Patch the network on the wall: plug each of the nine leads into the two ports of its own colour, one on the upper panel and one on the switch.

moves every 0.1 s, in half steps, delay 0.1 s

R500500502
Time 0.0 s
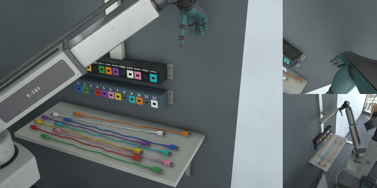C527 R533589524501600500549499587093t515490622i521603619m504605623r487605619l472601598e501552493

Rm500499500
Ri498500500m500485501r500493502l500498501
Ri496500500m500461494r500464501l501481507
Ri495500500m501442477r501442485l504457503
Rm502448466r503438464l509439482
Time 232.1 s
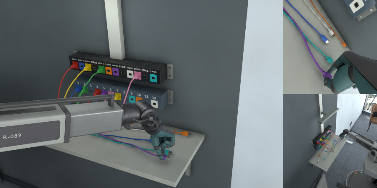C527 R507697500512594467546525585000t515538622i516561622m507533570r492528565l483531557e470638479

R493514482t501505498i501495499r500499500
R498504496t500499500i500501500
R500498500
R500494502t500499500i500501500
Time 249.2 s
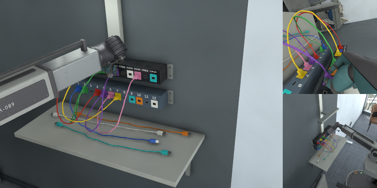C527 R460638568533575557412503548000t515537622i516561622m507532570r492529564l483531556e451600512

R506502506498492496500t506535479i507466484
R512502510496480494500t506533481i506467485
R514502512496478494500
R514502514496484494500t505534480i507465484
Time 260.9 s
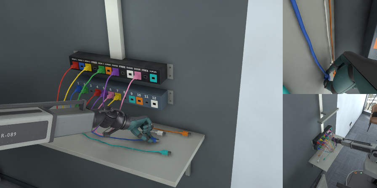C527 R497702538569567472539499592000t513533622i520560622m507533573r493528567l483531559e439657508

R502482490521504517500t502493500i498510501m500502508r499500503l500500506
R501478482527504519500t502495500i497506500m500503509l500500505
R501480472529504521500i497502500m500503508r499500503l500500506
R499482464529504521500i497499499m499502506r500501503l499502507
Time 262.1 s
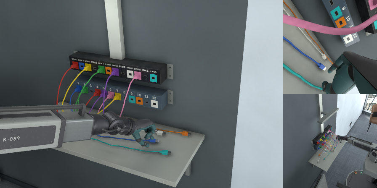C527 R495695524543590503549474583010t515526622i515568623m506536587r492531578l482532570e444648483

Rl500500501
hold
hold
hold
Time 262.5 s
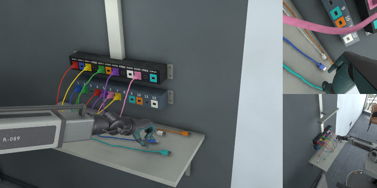C527 R495695524543590503549474583010t515526622i515568623m506536587r491531578l482532570e444648483

R500502506498500496500t500503500i500496499
R498504514494502492500t500505500i500495499
R497504516494502490500
R497502516496500490500t500503500i500501500
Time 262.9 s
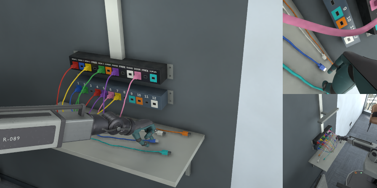C527 R495695525546589501549474583006t515529622i515564622m506536587r491531578l481532571e443649484

R498502514496500490500
R500502514496502492500t500501500
R500502512496502492500t500502499i500503500r500500499l501500500
R500502512496502492500t501509497i501495499m500499497r500499497l501500498
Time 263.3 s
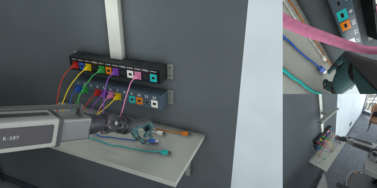C527 R495695528552586498547473584004t515531622i516565622m506536587r491531578l481532571e441650488

R500502510496500492500t500500501i500502500m500501500r500500499l501500500
R500502510496500492500t499498501i499503501m500500501
R500504510496500492500i499504501r500500501
R500504512496500490500t500498500m500500501
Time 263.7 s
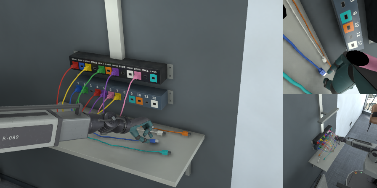C527 R495695530556582496546473584002t515534622i516566622m506536586r491531578l482532570e439652491

R500506510498500490500i500496500
R500506510498500492500
R500508508496498492500t500501500i500499500
R502508508496498490500t501510497i501492498m500499498r500500497l500500499
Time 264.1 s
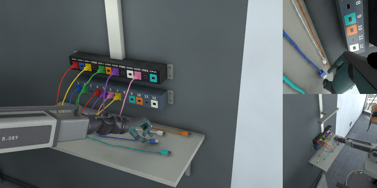C527 R495696532562579494545471585003t515532622i515565623m506536587r492531578l482532570e437654493

R502506508498498490500t500500501i500499500m500500499r500500499l500500501
R502504508498496492500t500503499i501495499r500500499l501500500
R500506506498496492500t501507497i502490498m500499496r500499496l501500497
R500506504498496492500t502517492i503481494m500498496l502499496
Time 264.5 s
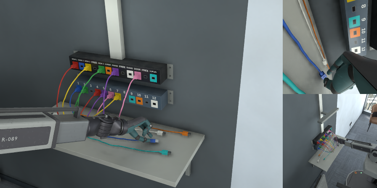C527 R495697533567574494541470586000t515535621i516561622m506536586r492531578l482532570e436657494

R502506504498498494500t499495502i499505501m500500502r500500501l500501501
R502504502498498494500m500501503
R502504502498496494500l500501502
R502504502498496492500t500495501m500501501l500500502
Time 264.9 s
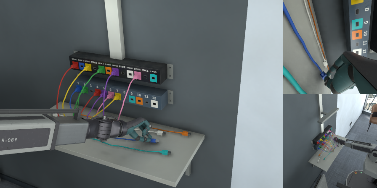C527 R495698534571571495538469587000t515537621i516559622m506535586r492531577l482532569e435660494

R504506502500498492500
R502506502500498494500
R502506502498496494500
R504508502498496492500
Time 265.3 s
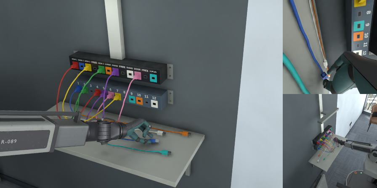C527 R495699534574567496534468588002t515532622i516563622m506536587r492531578l482532571e435662494

R504512502498498492500
R502512502498498494500
R502508506492498498500
R504506508486498502500
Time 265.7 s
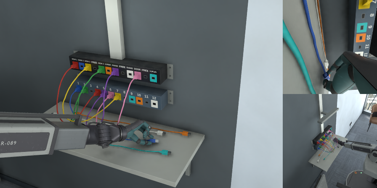C527 R496701534578563497530467589003t515532622i516563622m506536587r492531578l482532571e435666494

R502504506488500504500
hold
hold
hold
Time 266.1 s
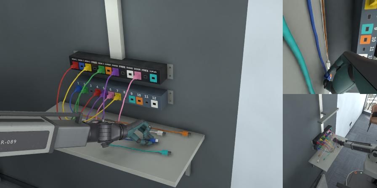C527 R496701535577563492530474592002t514532622i516564622m506536587r492531578l482532571e435664496

Rt501504500i500497499
Rt501505500i501495499
Rt501505500i500499500
Rt501503499i500501500m500500499r500500499l501500499
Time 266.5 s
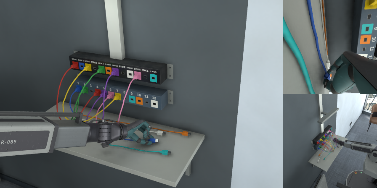C527 R496701535577563493530474592000t514534622i516562622m506536587r492531578l482532571e435664496

Rt501503498i500499500m500499496r500499496l501500497
Rt501504498i500496499m500498496
R502502504494500500500t501503499m500498496r500499496l501499496
R504504508482500503500m500498496r500499496l501499497
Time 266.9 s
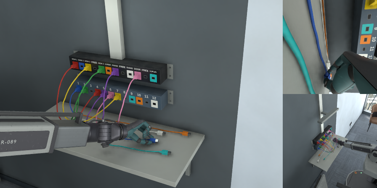C527 R496702535577563492530474592000t515536621i516563622m506535583r492530575l482532568e435664496

R504504510474500505500m500499496r500499496l501500497
R502506510472500505500l501500498
R502506508474500505500r500500497
R502506508478500505500
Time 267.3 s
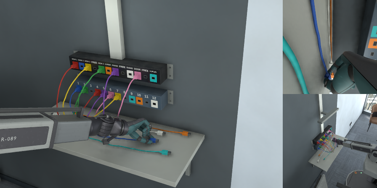C527 R496702537575563481531491595000t514535621i516563622m506534579r492529572l483531564e436662501

R500504506486500504500
R500502504
R502502502498500502500
hold
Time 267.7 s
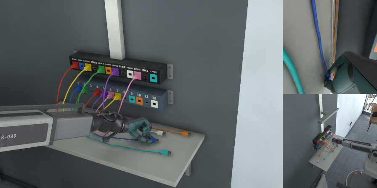C527 R496703537574563476531500595000t514535621i516562622m506534579r492530571l483531564e437660505

hold
hold
Rt502509498i501493499
Rt503516494i502485496m500499498r500500497l501500499
Rt504521491i504480494m501499496r500499496l501500497
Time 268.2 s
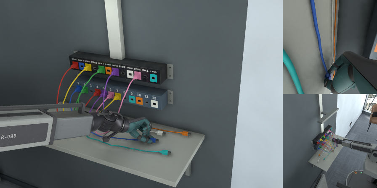C527 R496703537574563476531500595000t514536622i516562622m506534579r492530571l483531564e437660505

Rm501499496r500499496l501500496
Rt504521491i504479493m500499496r500499496
Ri502479493m500499496r500500496l501500497
Rm500500496
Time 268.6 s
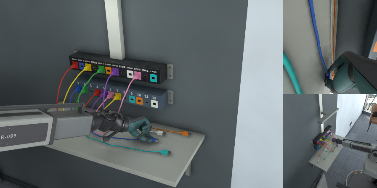C527 R497702537574563476531500595000t514538621i519561622m507533574r492529567l483531559e437659505

Rr499500497
hold
hold
R502500486502496502500
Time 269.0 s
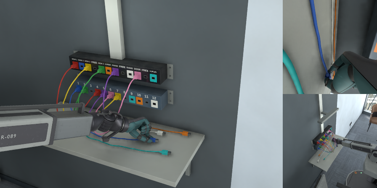C527 R496702537574563476531500595000t513537621i516561622m507533571r492528565l483531557e437660505

R503496466506492504500
R498492454508490510500t505519492m500500499r500501498
R492488452510490514500t505513495i502486496l500500499
R486486454509488516500t504508498i501491498
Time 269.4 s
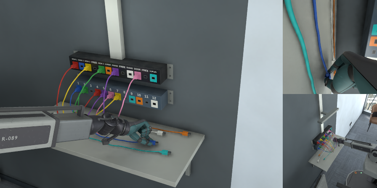C527 R496702531572567483526498597000t514537621i516562622m507533571r492529564l483531557e438658498

R485486456509488516500
R483486459511488516500t502510497i501490498l501500501
R481486461511486516500t501510497i501491498
R477486459511486518500
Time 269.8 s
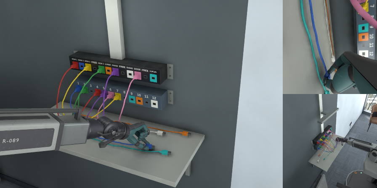C527 R492699522565576494518493598000t516536622i516561622m507533570r492529563l483531556e439653484

R471484455511484524500t501513495i501489497
R464480449513482530500t500512496i501490498
R460478449515480533500t501514495i502488497
R458478449513480532500t501515494i502485496
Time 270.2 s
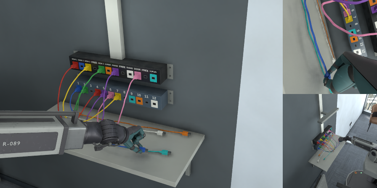C527 R485695512550586508508486599000t516536622i516562622m507533570r492529563l483531557e440647470

R454480452511480534500t502517493i503483495
R449484456509482536500t502520492i503481494
R445486462505482538500t502522490i503479493
R443486470501482538500
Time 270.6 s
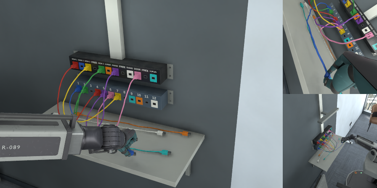C527 R474692503527594521499479598000t515537622i516561622m507533570r492529563l483531557e442643457

R441488478497482538500
R436492486491484538500
R430494496485484538500
R428492506481484535500
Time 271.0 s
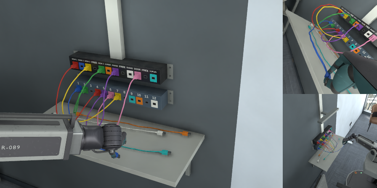C527 R460689498500598520492480598000t515537622i516561622m507533570r492529563l483531557e444639452

R425490516477484533500
R421488523473486529500
R419482531469486527500
R417474535467486523500
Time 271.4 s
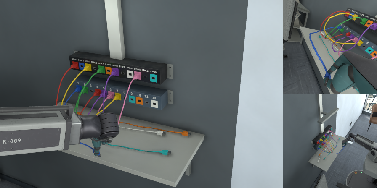C527 R443687501478597503485494599000t515537622i516561622m507533570r492529563l483531557e441636460

R417460539467484517500
R417444543468484511500
R418430545470484505500
R426424546476484499500
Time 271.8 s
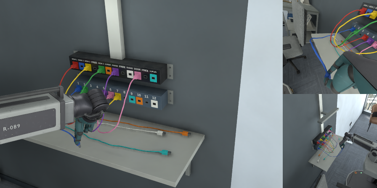C527 R425677508469593478473514595000t515537622i516561622m507533570r492529563l483531557e433627476

R434416548484484491500
R442412550492482488500
R452412554501480482500
R462416559511480478500
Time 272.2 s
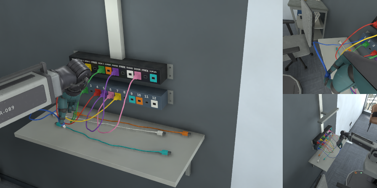C527 R412659518480592465464526589000t515537622i516561622m507533570r492529563l483531557e421610491

R472424561519480475500
R482436557523480477500
R490446556525480477500
R494454554527480479500
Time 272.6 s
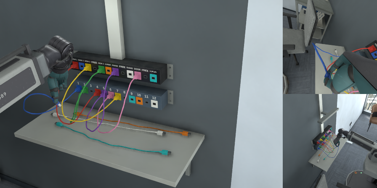C527 R407644530501597476455522586000t515537622i516561622m507533570r492529563l483531557e410596499

R498462554529480479500
R500468552529482479500
R502474552529482481500
R506476552529480481500
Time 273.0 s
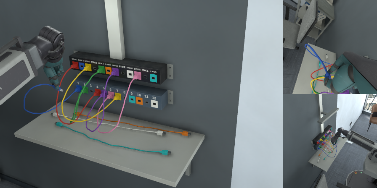C527 R406636542519598497446513583000t515537622i516561622m507533570r492529563l483531557e404589501

R508480554529478481500
R508486556529478481500
R510492556529478483500
R514494556529478483500
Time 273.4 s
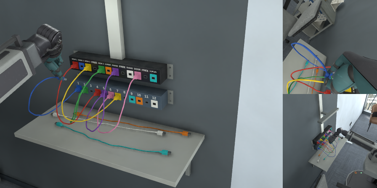C527 R408632554531593520435506576000t515537622i516561622m507533570r492529563l483531557e402588504

R516498559529478483500
R516502561529478483500
R518508565529476483500
R520512565527476483500
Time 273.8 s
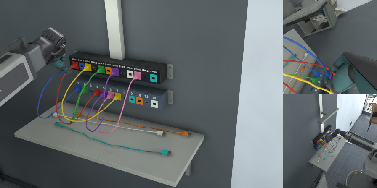C527 R411631568537582543424501565000t515537622i516561622m507533570r492529563l483531557e404592508

R524520567527474485500
R526524567524476487500
R526528557518482489500
R521530541512488492500
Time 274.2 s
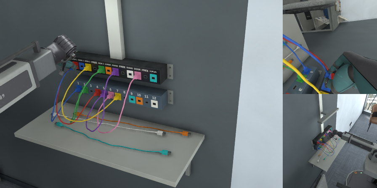C527 R416635582537569563414500551000t514537622i516561622m507533570r492529563l483531557e410600516

R513518520506494496500t501518492i503481494
R506508508t500511496i502488497l501500500
Rt501509497i502491498
hold
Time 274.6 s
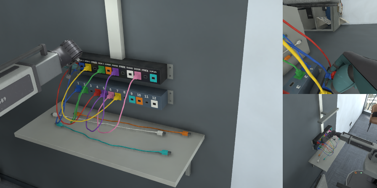C527 R418638586536565567412500547000t513537622i516562622m507533570r492529563l483531556e413604520

hold
hold
R502498500
hold
hold
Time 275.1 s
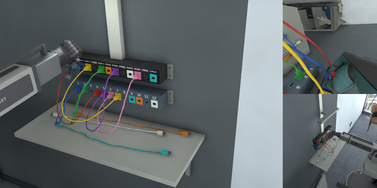C527 R418638586536565567412500547000t513537622i517562622m507533570r492529563l483531556e413604520

hold
R504500500500502504500t504513495i501487497l501500501
R504500502500508510500t504514494i501486496
R506500504498512514500t504516494i502485496
R506500504498512514500
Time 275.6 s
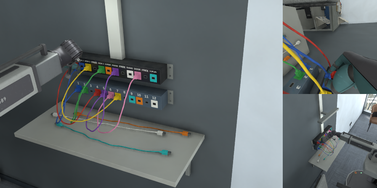C527 R418638586535567566413498549000t514536622i516561622m507533570r492529563l483531556e414604520

R506500502498510510500
R504500502500508506500
R502500502500504504500
hold
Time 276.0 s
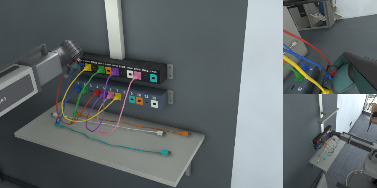C527 R419638587535570562417492556000t514536622i517560622m507533570r492529563l483531556e414604521

hold
R504500498498494496500
R504500498498488490500t504517494i501486496
R504500498498486490500
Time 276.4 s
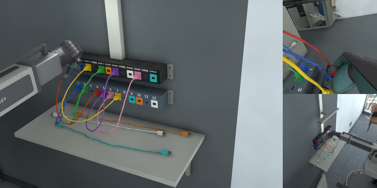C527 R418638587534570562417492555000t514536622i517560622m507533570r492529563l483531556e414604521

R504500500498488492500
hold
R502500500498498498500
hold
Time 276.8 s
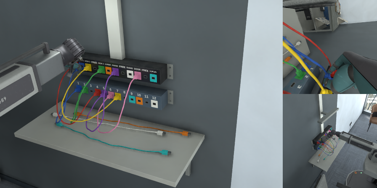C527 R419638587534569564412498548000t514536622i516560622m507533570r492529563l483531556e416603522

hold
Rt504518493i502487496
R502500502
R502500506
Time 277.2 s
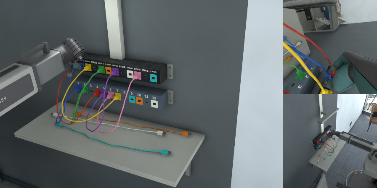C527 R419638587534569564412499548000t515537622i516561622m507533570r492529563l483531556e415603522

R504500508
R506500508
R508500510
R508500510
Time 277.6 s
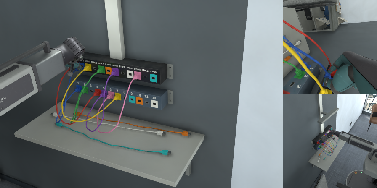C527 R419638588534569564412499548000t515537622i516562622m507533570r492529563l483531556e416603524

R508500510t502518493i502483495
Rt502521491i503480494
Rt502524489i503477492
Rt502527486i504474490
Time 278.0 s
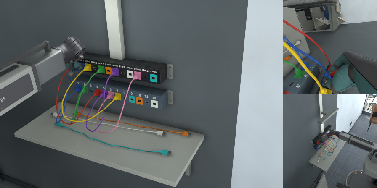C527 R419638589534569564412499548000t517537622i517561622m507533570r492529563l483531556e416603525

Rt503531484i504471488
Rt503533481i505469486
R502502500
R498500494
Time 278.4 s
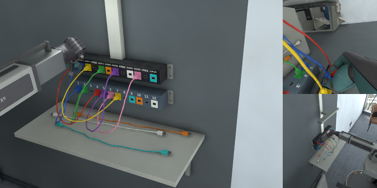C527 R419638589534569564412499548000t516537622i517560622m507533570r492529563l483531556e417603525

R496500492t504532482
R496500490t504525488i504476491
R498500492t503516494i502485496m500499499r499499499l501500500
Rt503515494m500500499
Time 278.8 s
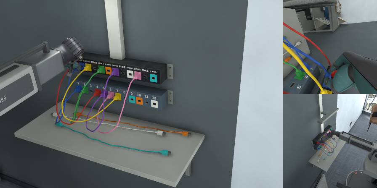C527 R419638587534569564412499548000t514538622i516562622m507533570r492529563l483531556e415603523

Ri502484495
R502500502498500500500t504516494r500500499
hold
R502500500
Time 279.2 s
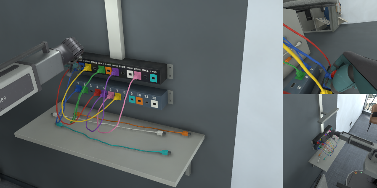C527 R418638587534570563412499548000t515537622i516562622m507533570r492528563l483530556e415603522

hold
hold
R504500500494500502500
R506500502490500504500
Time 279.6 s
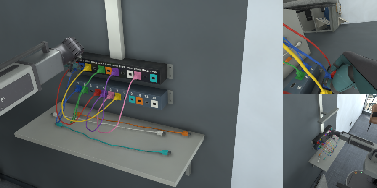C527 R418638587534570563412499548000t515537622i516562622m507533570r492529563l483530556e415603522

R506500502
hold
R502500500498500500500
R502500500
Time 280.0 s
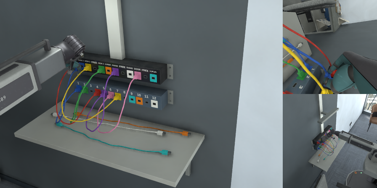C527 R419638587533573560412500548000t515537622i516562622m507533570r492529563l483530556e416601524

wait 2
Rt502516493
R500500502
R502500506
R504500508
